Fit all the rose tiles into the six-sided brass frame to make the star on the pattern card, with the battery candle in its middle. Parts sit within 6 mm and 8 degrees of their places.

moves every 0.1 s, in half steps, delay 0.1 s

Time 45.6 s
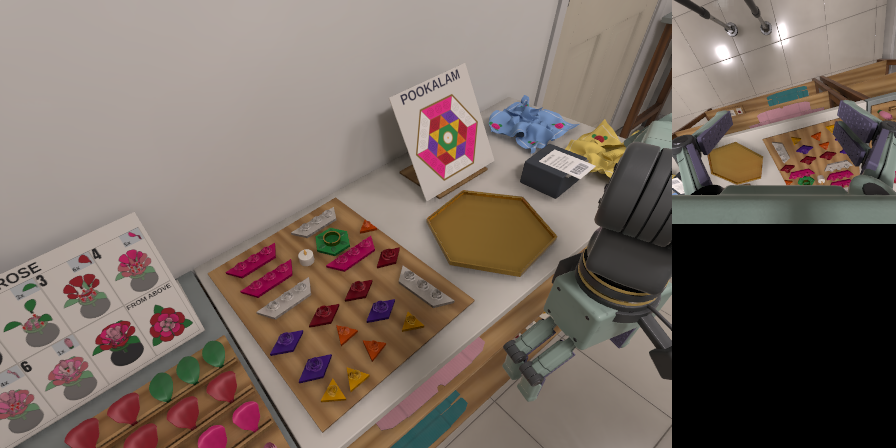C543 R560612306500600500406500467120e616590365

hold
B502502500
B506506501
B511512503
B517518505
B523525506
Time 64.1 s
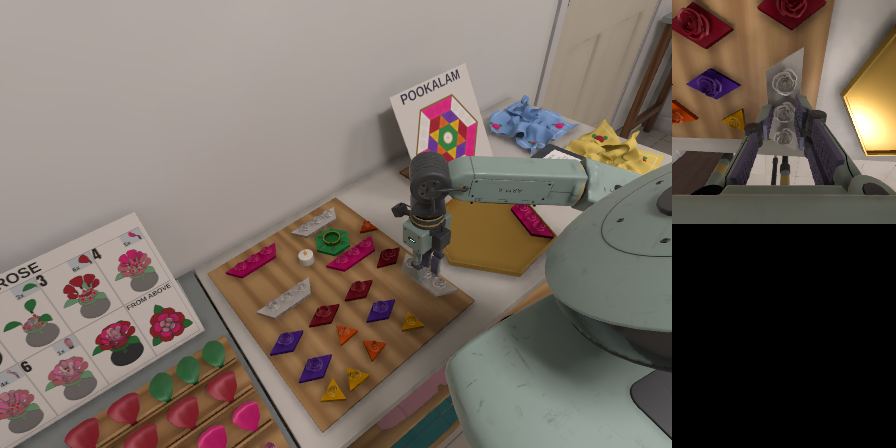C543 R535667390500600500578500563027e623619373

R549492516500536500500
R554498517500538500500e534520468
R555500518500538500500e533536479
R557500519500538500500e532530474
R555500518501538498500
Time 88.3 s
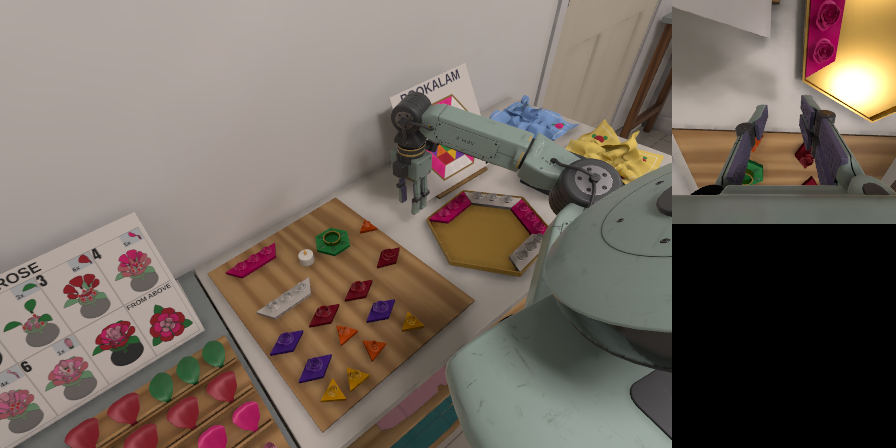C543 R532667445501600500565500424042e604624391

R388500472e430498532
R391500472499502502500
R389502471
R389500471
R387500471502502501500
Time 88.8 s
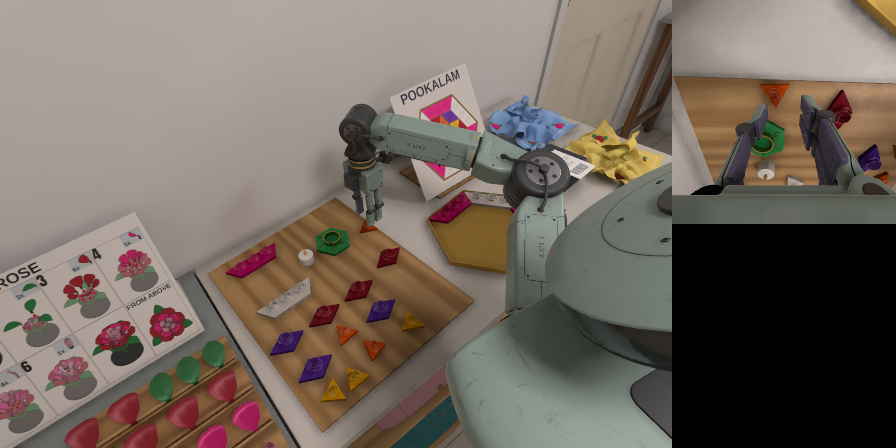C543 R503667438500600499564499423042e585622399

R388500472
R390500474
R388500472
R387500471
R387500471502502501500
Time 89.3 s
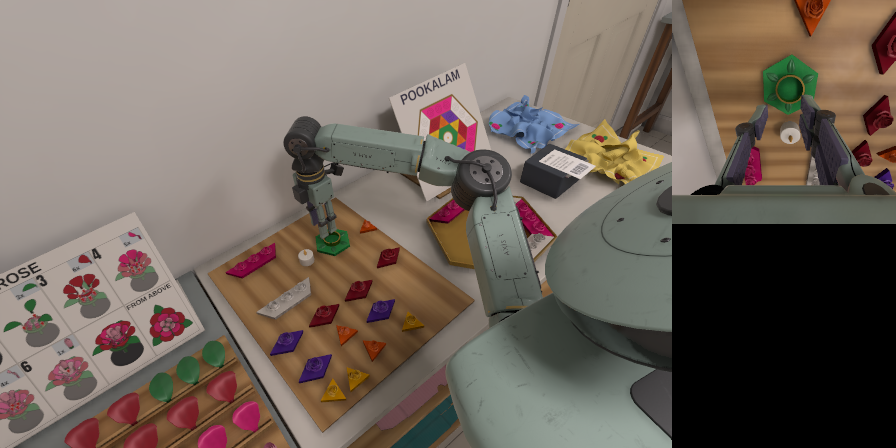C543 R474667431500600500563499423042e561621402

R389500471
R389500471
R393502473
R399502475500502500500
R411500478
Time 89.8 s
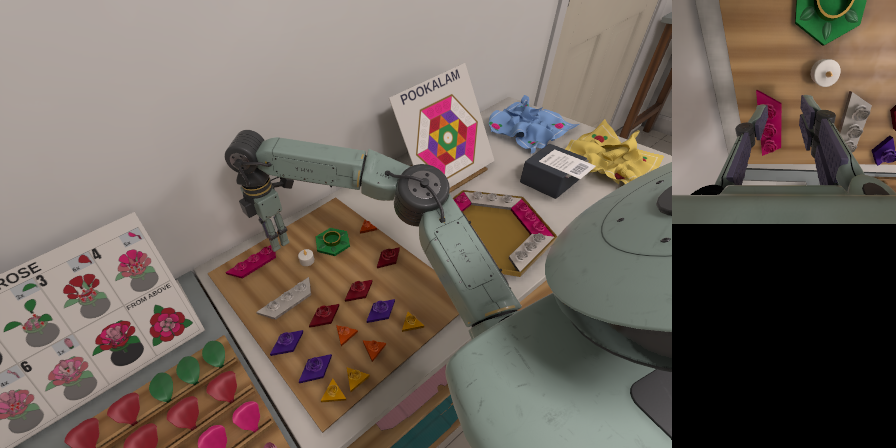C543 R445667423501600500562499422042e532623397

R429500483
R453502490
R475514495
R491522499
R501520503
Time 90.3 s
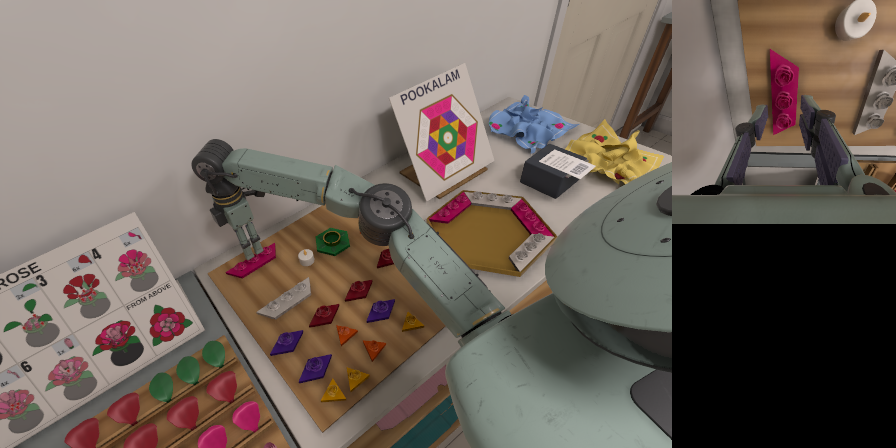C543 R432669419501600500562499421042e514626389

R502512501
hold
hold
hold
R500516500
R501532498
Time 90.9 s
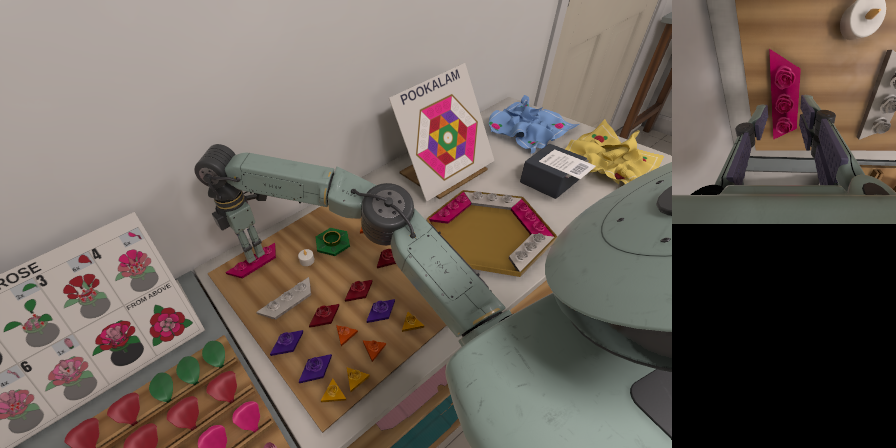C543 R432671420501600500562500421042e515627391

R501536498
R500526500499500502460
R500514500501500503460
R500508500500500500460
R500502500500500500462
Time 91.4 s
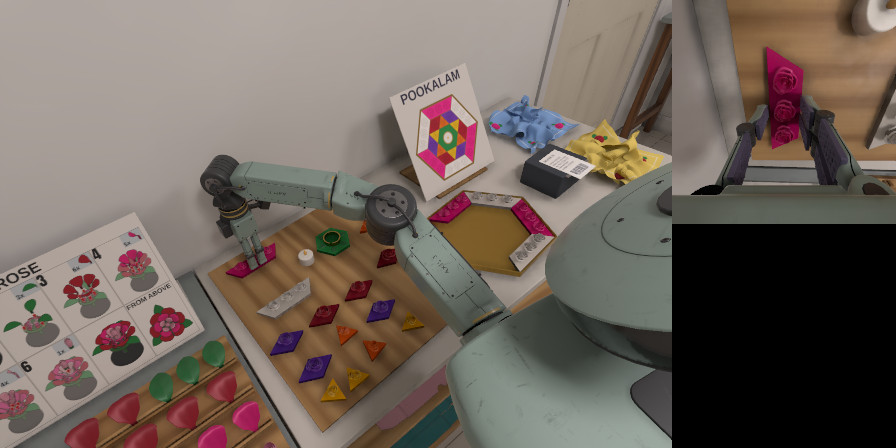C543 R432678420500600500562500421038e518630393

hold
R500500500
hold
hold
hold
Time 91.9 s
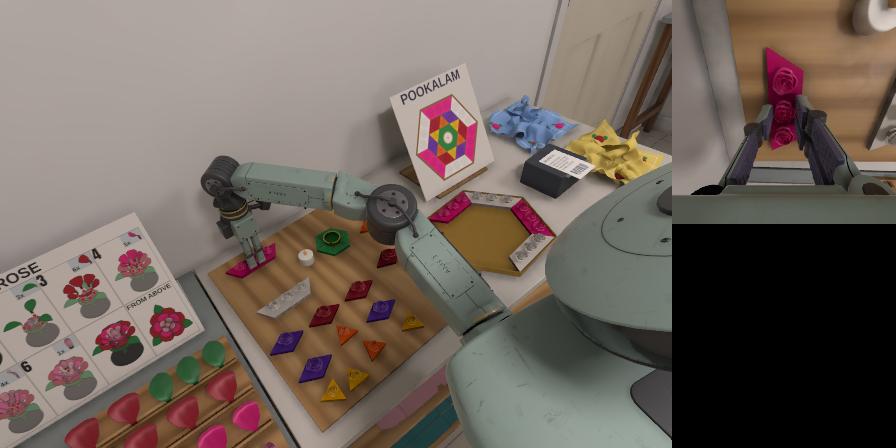C543 R432678420500600500562500421028e518630393

R500490500
R500478500
R500462500
R503452499
R516454498500492500500
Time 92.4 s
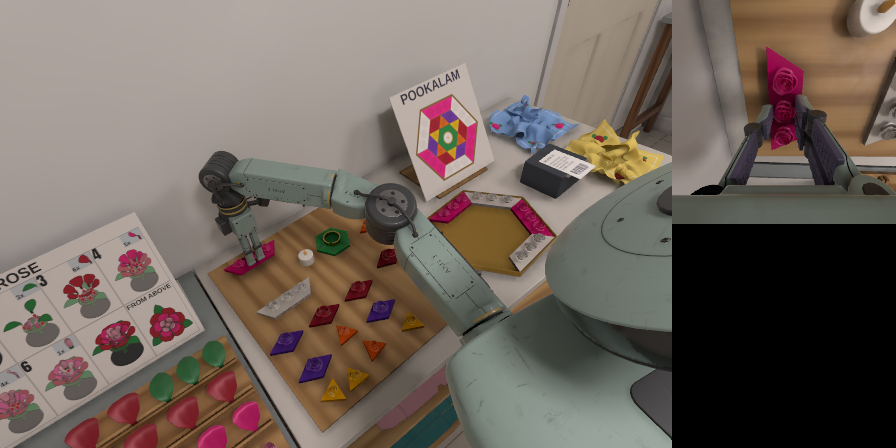C543 R432674419500600500562500421027e517628392

R531464497501484498500
R554474495500472500500
R572484493498464499500
R587492494498460499500e596492536
R592496492498460499500
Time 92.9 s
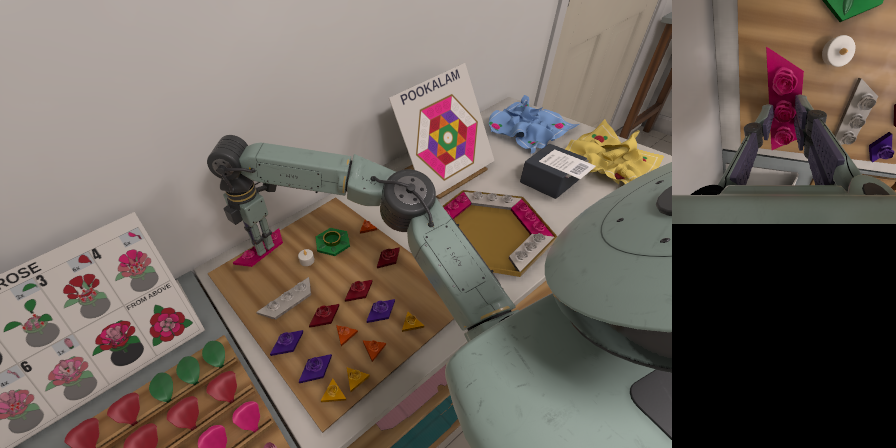C543 R442665419500600501575501434027e528622395

R596500490498460499500
R598500491498460499500
R595500492498460499500
R595500492498458499500
R593500491498460499500
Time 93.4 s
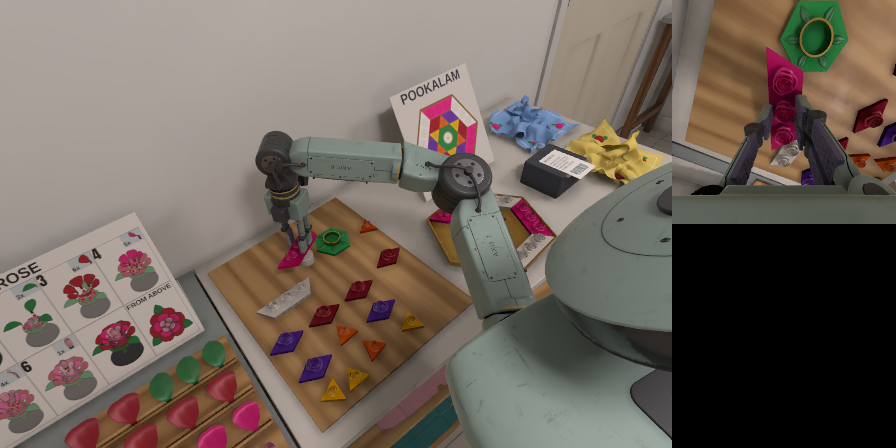C543 R466665416499600501593501464027e554621402

R595502492498460499500
R598502491498460499500
R595500492497460498500e585522495
R593500491499460497500e582528493
R595500492499460497500e581526487
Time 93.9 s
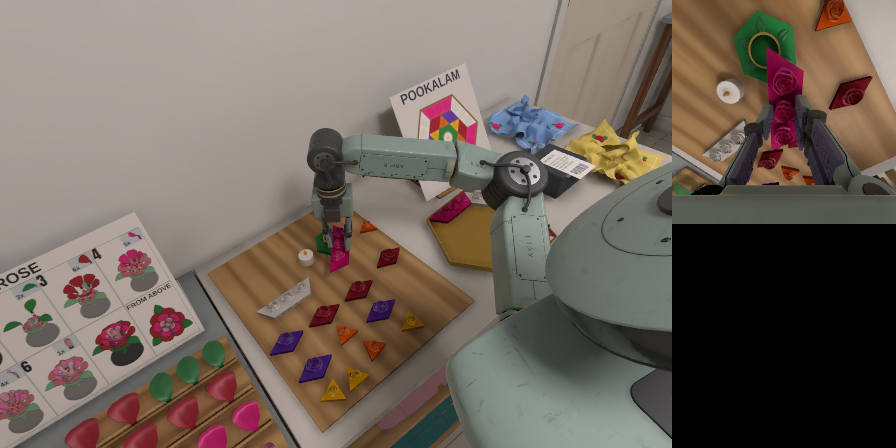C543 R491665414499600500600501499027e578624401

R597500493498458499500e587520479
R595500492498460499500e587498465
R595500492498460499500e589498459
R593500491498460499500e580510460
R595500492498460499500e581504451
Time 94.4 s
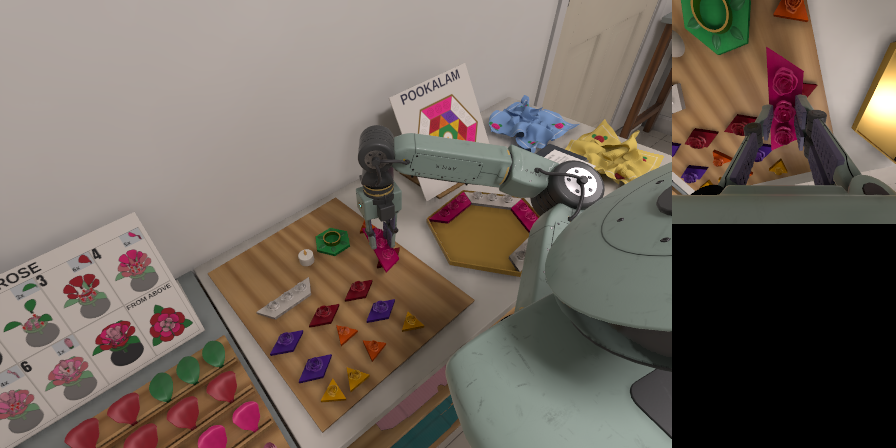C543 R515665412500600501594500535027e601627395

R595500492498460499500e579500445
R593498491499460497500e577492436
R593500491499460497500e573500436
R593500491500460500500e565494428
R595500492500460500500e564504427
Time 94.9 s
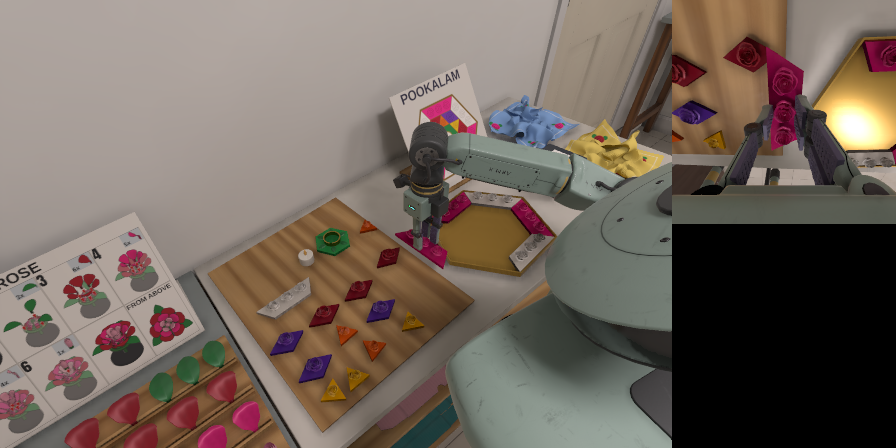C543 R540665410500600500575500566027e621628380

R593500491498460499500e559500424
R592500492498460499500e551494421
R587504494498460499500e544494424
R575508493501462498500e536500433
R559516494501470498500e525500445
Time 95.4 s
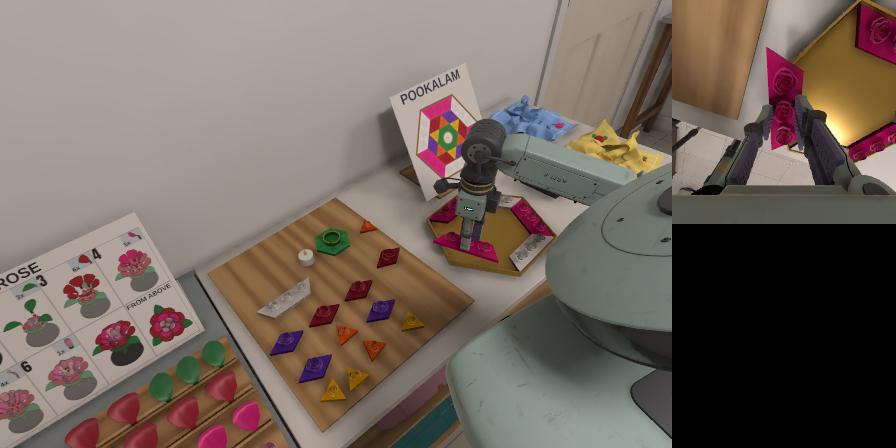C543 R564665408499600500547500588027e637628360

R539520495498480499500e518504464
R520526499498488499500
R506528499
R500522500
R500512500
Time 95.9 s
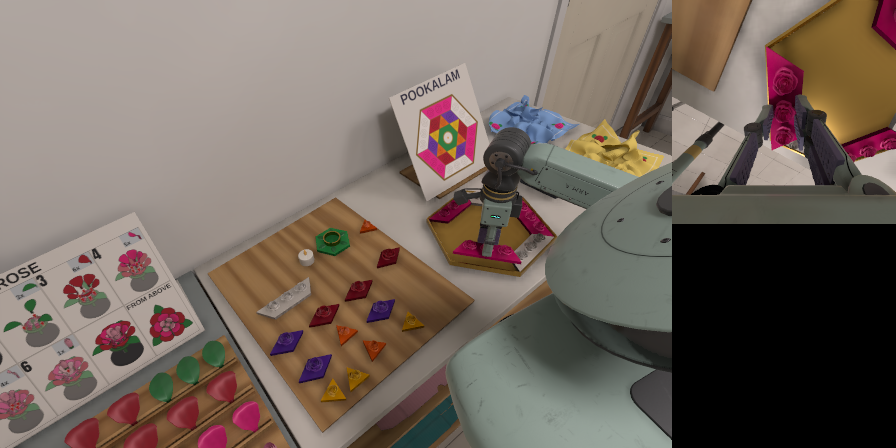C543 R573670407500600500531500595027e641630352

hold
hold
hold
R500504500
R500508500
R500510500
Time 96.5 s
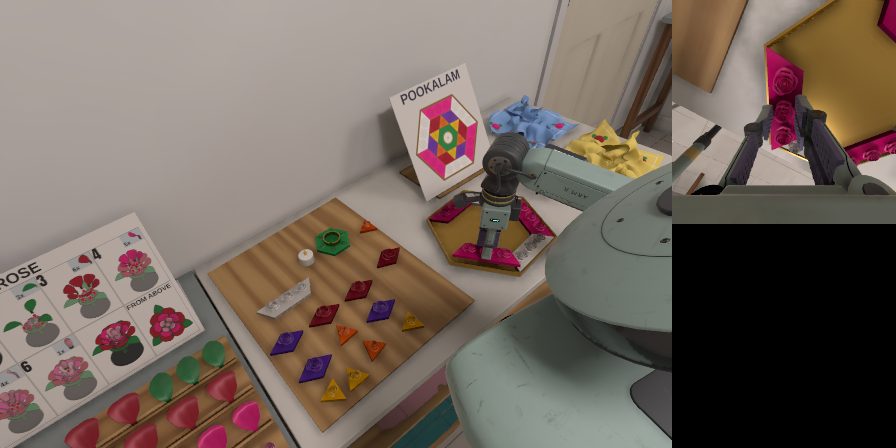C543 R573673407500600500532500595027e642631352

R500512500
R500516500
R500518500
R501514498
R501510498
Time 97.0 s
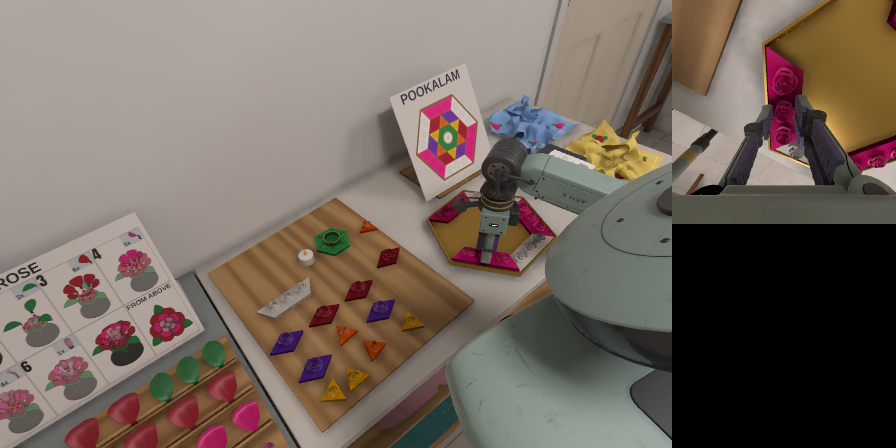C543 R573676407500600500532500595027e642633352

hold
R500504500500500500510
R500502500500500500508
hold
hold
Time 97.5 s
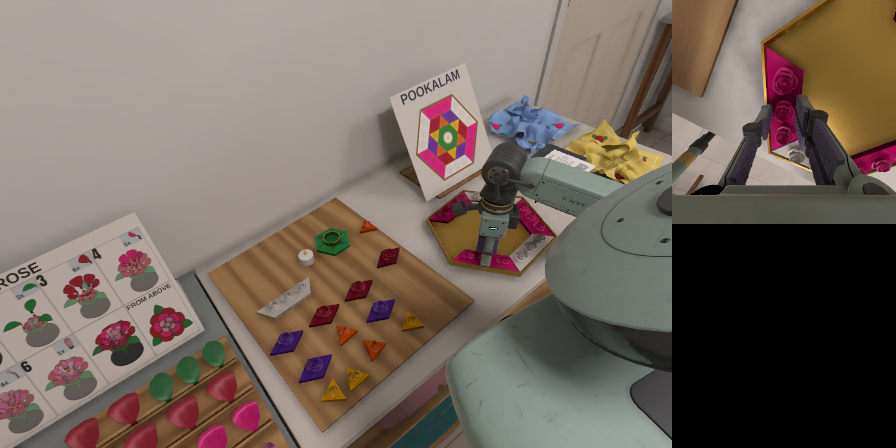C543 R573678407500600500532500595033e642634351

hold
hold
R501480498
R498462499
R484454499500496500500
R462458496500490500506
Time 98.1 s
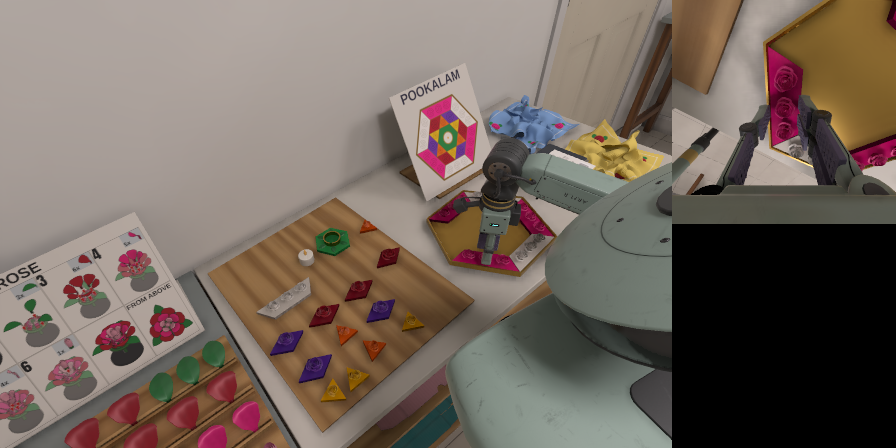C543 R573674406500600500532500595036e642632351

R438468492500482500500
R420480487500478500500
R404492485500474500500
R395498484500474500500
R393500483499476502500
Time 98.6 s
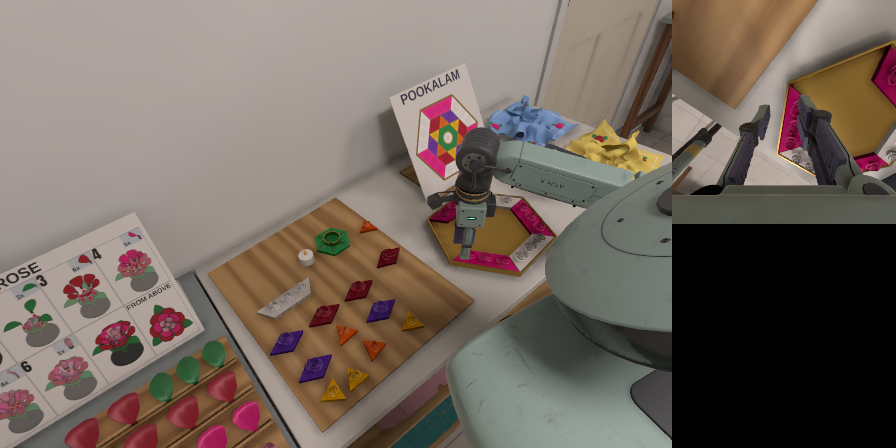C543 R556667404500600500516500599036e634625363

R393500483499476502500
R390500484500474500500
R393500483502476501500
R393500483501476503500e415508575
R390500484499474502500e407516577
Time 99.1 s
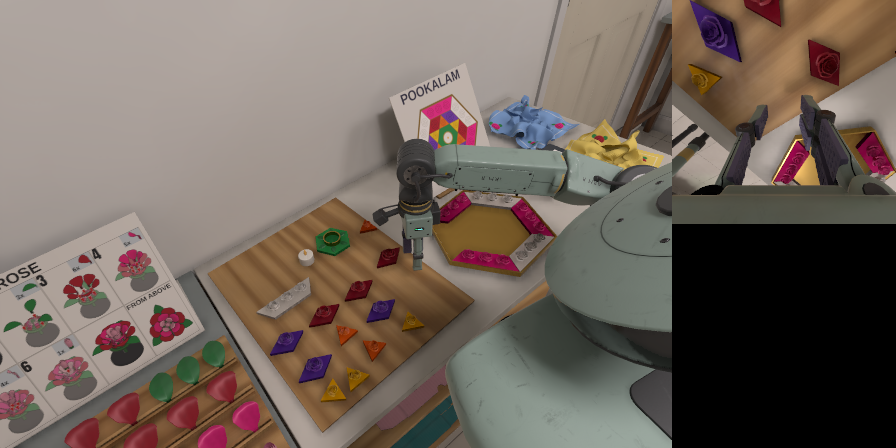C543 R528667399501600500494500600042e615619381

R394502486499476502500
R393500483502476501500
R393500483502474501500
R390500484501474503500
R390500484499474502500
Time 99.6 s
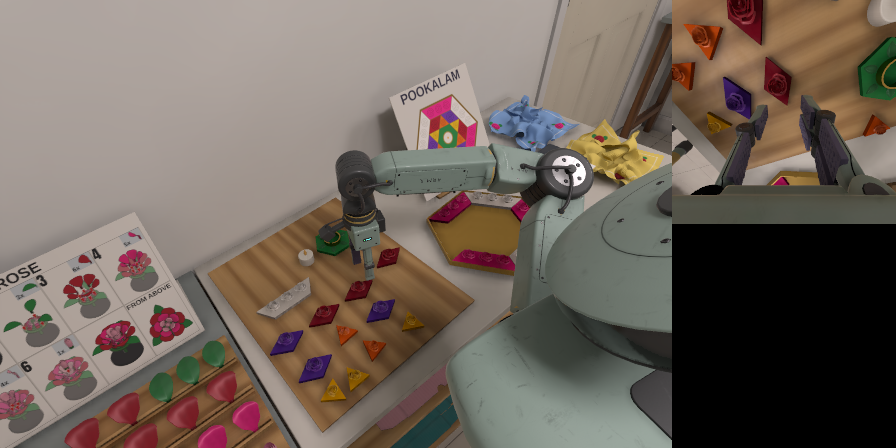C543 R500667395501600500472500596042e589619396

R392498485501476503500e388526533
R392500485502476501500e387532527
R394502486502474501500
R404502485502476501500
R411500485501476503500
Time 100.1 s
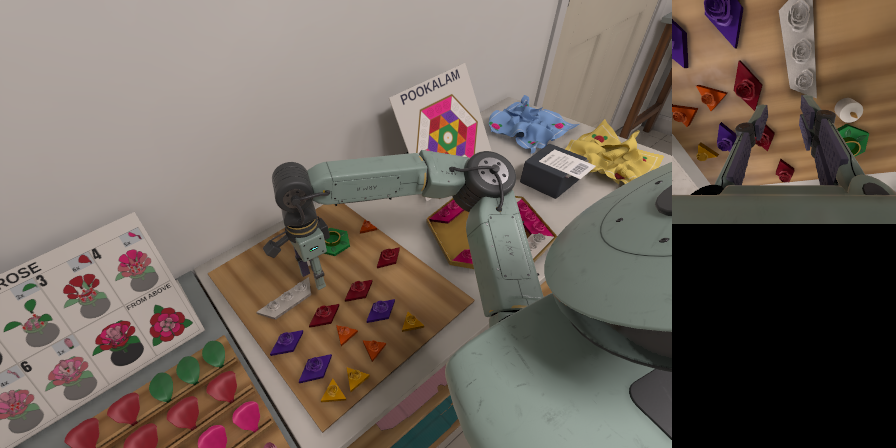C543 R472667391501600500451501587042e560623402

R434500491501482503500
R456502494501488503500
R478512500502494501500
R492522502
R500520500
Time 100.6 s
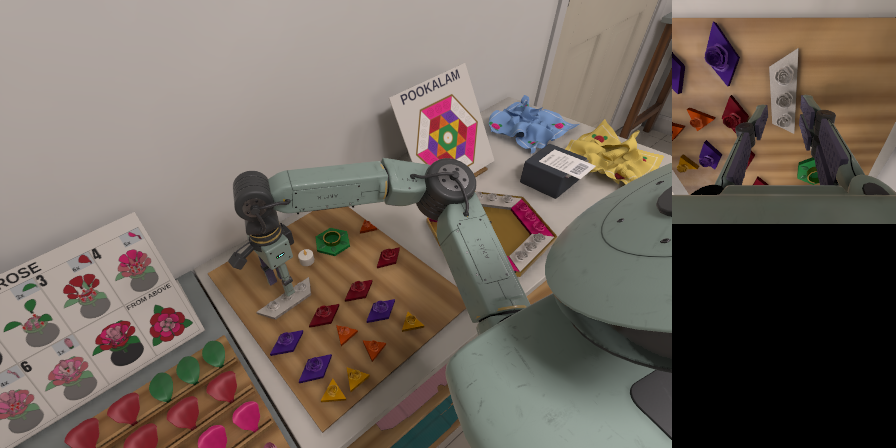C543 R456668388501600500439500579042e544624401

R502514501499500502500
hold
hold
hold
R500516500
